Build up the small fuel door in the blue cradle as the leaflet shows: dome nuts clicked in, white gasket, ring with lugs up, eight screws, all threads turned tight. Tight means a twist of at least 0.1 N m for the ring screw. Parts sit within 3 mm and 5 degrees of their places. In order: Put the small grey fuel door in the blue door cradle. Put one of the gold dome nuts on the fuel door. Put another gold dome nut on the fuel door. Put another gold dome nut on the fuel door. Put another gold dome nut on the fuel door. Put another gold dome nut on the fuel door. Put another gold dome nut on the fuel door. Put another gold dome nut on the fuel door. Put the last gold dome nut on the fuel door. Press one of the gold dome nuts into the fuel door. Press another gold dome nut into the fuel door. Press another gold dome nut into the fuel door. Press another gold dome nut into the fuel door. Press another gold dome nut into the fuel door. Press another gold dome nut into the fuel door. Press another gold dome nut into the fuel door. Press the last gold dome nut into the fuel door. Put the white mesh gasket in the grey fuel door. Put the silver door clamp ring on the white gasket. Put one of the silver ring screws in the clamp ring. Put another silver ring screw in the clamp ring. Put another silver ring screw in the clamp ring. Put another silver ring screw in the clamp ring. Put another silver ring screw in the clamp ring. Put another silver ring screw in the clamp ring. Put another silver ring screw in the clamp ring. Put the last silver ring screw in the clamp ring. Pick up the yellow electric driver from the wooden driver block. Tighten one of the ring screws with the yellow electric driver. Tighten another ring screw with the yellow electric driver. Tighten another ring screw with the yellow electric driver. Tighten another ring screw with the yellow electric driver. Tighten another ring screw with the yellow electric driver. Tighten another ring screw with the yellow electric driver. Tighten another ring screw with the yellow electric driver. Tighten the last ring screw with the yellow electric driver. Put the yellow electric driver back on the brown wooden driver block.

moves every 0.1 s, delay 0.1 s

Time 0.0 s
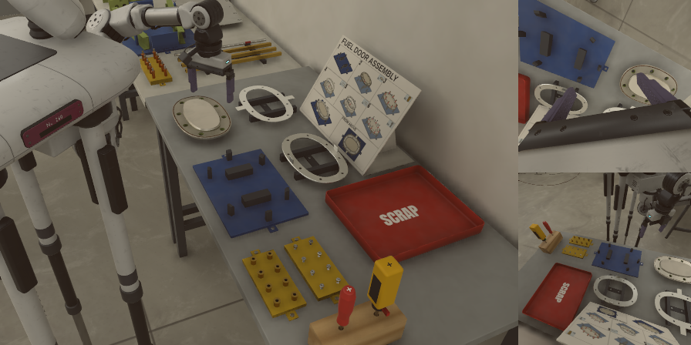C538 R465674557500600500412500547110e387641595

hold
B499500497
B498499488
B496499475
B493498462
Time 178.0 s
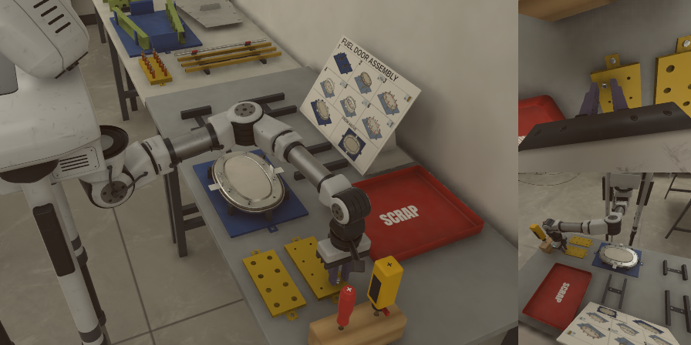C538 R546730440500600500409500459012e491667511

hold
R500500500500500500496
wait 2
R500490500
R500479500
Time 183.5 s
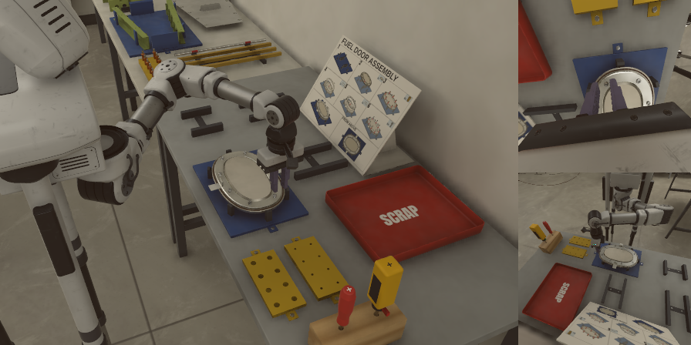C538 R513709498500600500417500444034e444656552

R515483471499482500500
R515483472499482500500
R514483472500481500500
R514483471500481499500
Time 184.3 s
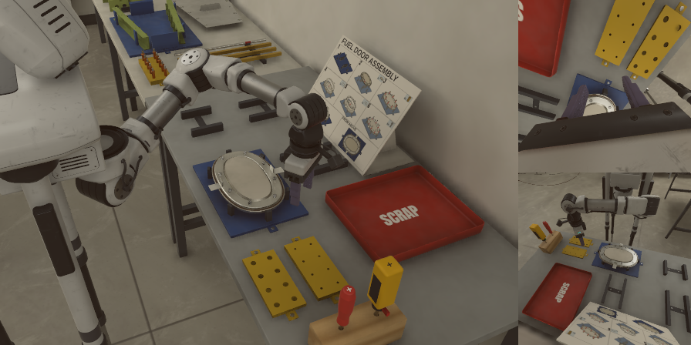C538 R526694474500600500459500409062e464645535

R514483472500482500500
R514483472500482500500
R514483472499481500500e519494475
R515483472499481499500e521501476
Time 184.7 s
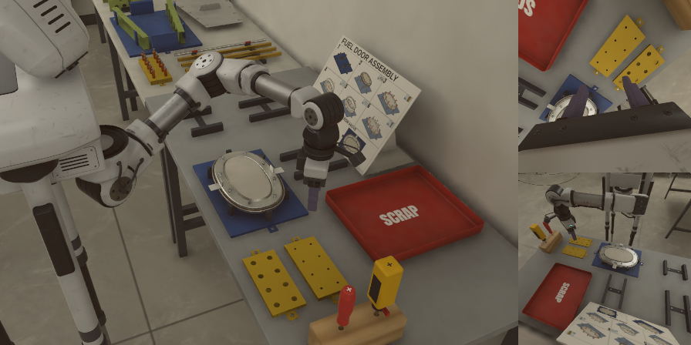C538 R532686462500600500486500401062e472642525

R515484472500482499500e519497474
R514483472500482500500
R514483471500482500500
R514485471500481500500
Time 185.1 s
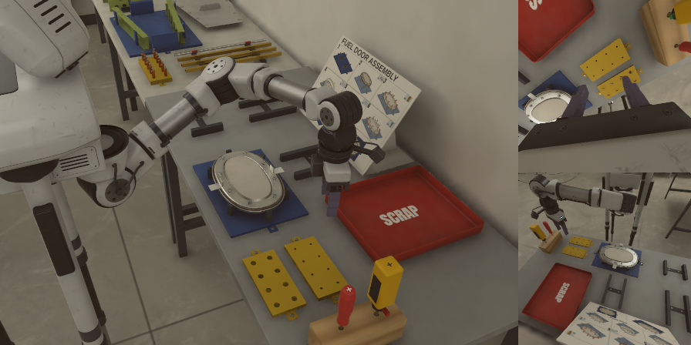C538 R538679450500600500514500401062e480639513

R515486471500482500500
R516488468500485500500
R518490464500488499500
R521493458500493499500
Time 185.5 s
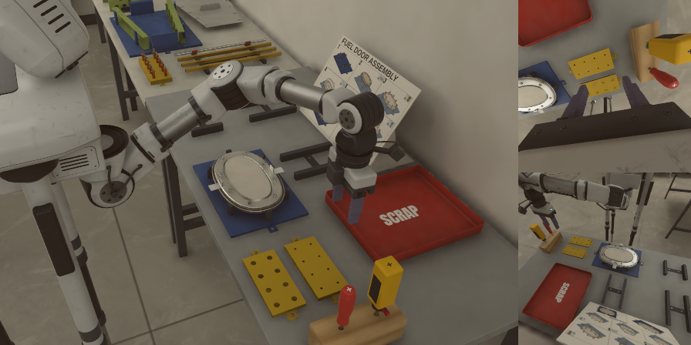C538 R545673437500600500538500407062e485636497

R524496454
R524499453500500500500
R523500454
R518500464
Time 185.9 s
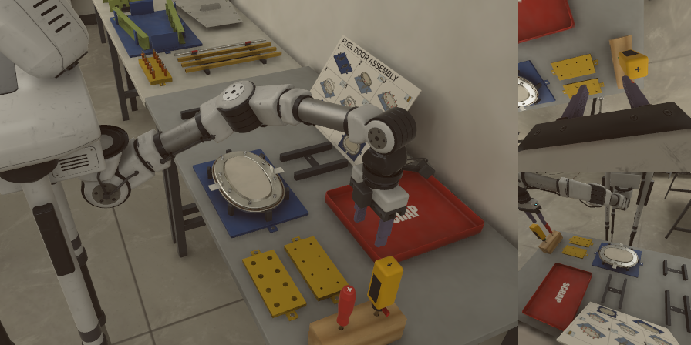C538 R555672417500600500542500409062e491639471

R513501475
R507501488
hold
R501500500
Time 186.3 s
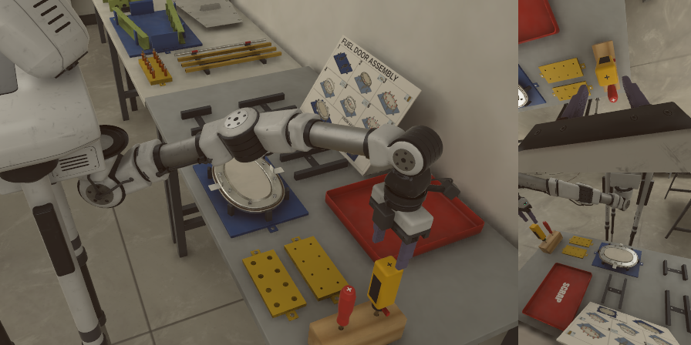C538 R560672408500600500542500409062e492641460

hold
hold
R501508499
R502516498
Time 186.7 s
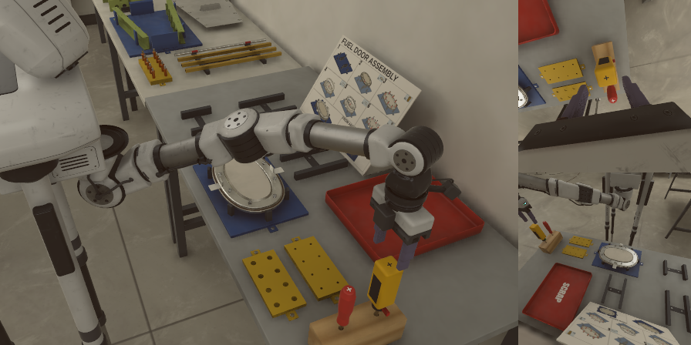C538 R560673408500600500542500409062e492642460

R502523498
R501527499
R501529500
R501529500
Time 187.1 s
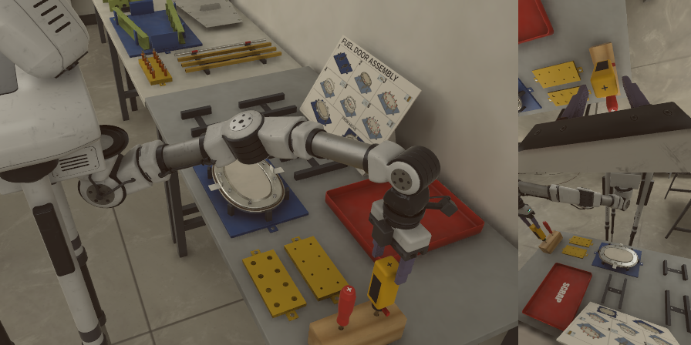C538 R561684408500600500542500409062e494646464

R500527500
R500523500
R500518501
R500513500
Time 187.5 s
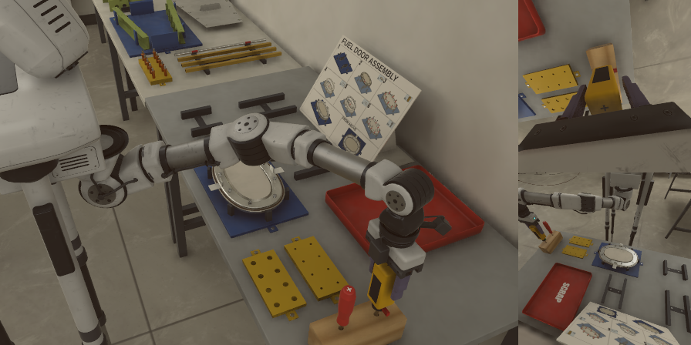C538 R561694408500600500541500409062e496650468

R500507500
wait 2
R500500500500500500460
R500500500500500500460
R500500500500500500460
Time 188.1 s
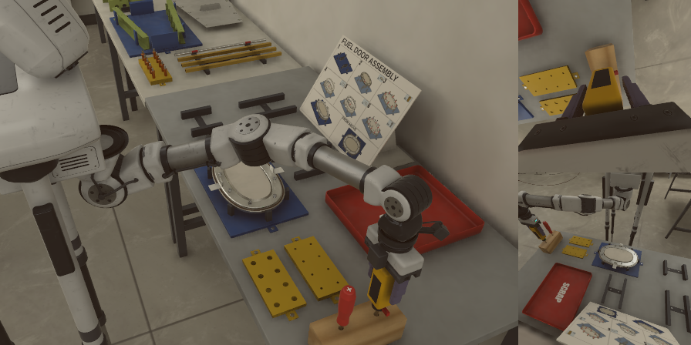C538 R561696408500600500541500409062e496650469

hold
R500500500500500500460
R500500500500500500460
R500500499500500500490
